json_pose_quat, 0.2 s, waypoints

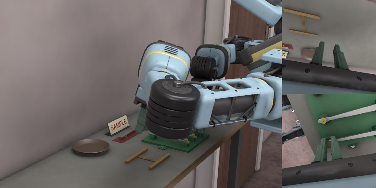R 395 -49 39, 0 0 -100, 100 -1 0, 11. L 418 298 141, 29 4 -96, 0 100 4, 24. Base. Camera -168 1343 570, 48 -84 -27, -87 -50 3
{"right": {"position": [0.395, -0.049, 0.039], "rotation": [0.002, 0.709, 0.705, -0.001], "gripper": 0.011}, "left": {"position": [0.418, 0.298, 0.141], "rotation": [0.146, 0.003, 0.989, 0.020], "gripper": 0.024}, "base": [0.000, 0.000, 0.000]}

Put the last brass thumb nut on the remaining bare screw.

{"right": {"position": [0.398, -0.049, 0.036], "rotation": [0.001, 0.863, 0.505, -0.002], "gripper": 0.000}}
